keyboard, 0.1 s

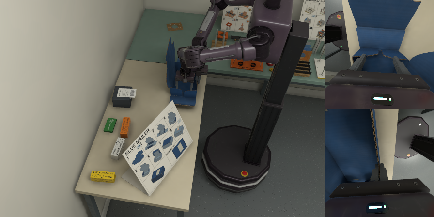R 229 1507 1530, -2 99 -14, 99 0 -15, 3. L 134 1473 1441, -1 100 1, -99 -1 16, 80. Base. Camera 2382, 0 76 65, 100 0 0

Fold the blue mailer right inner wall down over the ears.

R> x2 L> a1 f3 w1 x6
